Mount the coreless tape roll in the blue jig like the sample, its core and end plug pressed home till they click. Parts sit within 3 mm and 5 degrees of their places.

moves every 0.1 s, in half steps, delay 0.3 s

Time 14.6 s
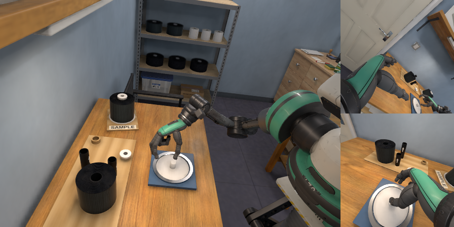C534 R507637391501589455400500497052t515513624i524580625m507580625r490541564l478540558e590641451 L560590257452512587586490550096t515512623i521394624m504394625r487393622l472396602e645651258

R395462488504518501500l501499501e415464453
R395464488504518501500e420462448
R395464486504518501500e425456441
R393466486504516501500e429452439
R393468486504516501500e435446436
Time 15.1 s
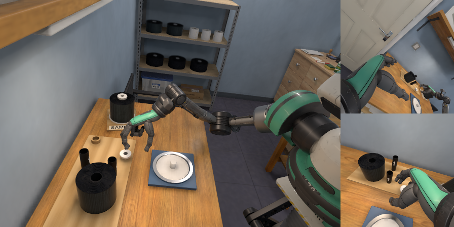C534 R483628389496591458400501510052t515513624i524580625m507580625r490540566l478539559e572634444 L560590257452512587586490550096t515512623i521394624m504394625r487393622l472396602e645651258

R397476488502516502500e441444439
R403482485502514502500e451436448
R422494488502510502500e464444460
R444504489502506502500e478460475
R469510492500504502500e490480489
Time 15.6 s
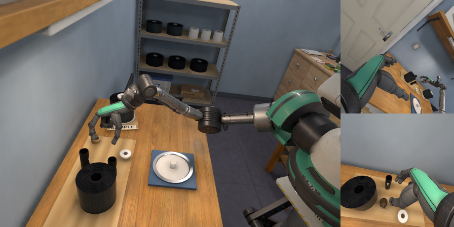C534 R454621386491592461403501524052t515513624i524580625m507580625r490540566l479539559e552617427 L560590257452512587586490550096t515512623i521394624m504394625r487393622l472396602e645651258

hold
hold
R500502500
hold
R500502498t500503500i500497500m500498500
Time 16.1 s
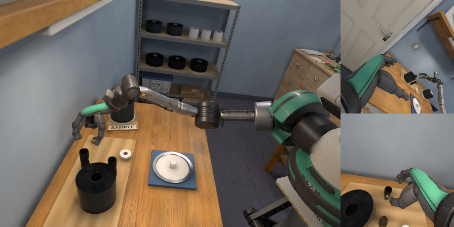C534 R446621385490592462404500527052t515513624i524580625m507580625r490540566l479539559e548611423 L560590257452512587586490550096t515512623i521394624m504394625r487393622l472396602e645651258

R494514489t500505500i500495500m500496500
R491528477
R489538475t500504500i500495500m500496500
R491538481t500504500i500495500m500496500
R495538491i500495500m500496500
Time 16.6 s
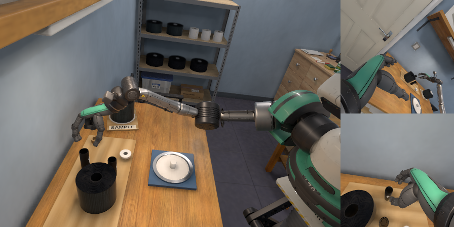C534 R445623384490592462404500527046t515516624i524577625m506578625r490540566l479539559e548612423 L560590257452512587586490550096t515512623i521394624m504394625r487393622l472396602e645651258

R499536494t500503500i500495500m500496500e503506508
R500528498t500504500i500495500m500496500e503502510
R500516500i500495500m500496500e503502508
R500508500t500504500i500495500m500496500
Rt500504500i500495500m500496500
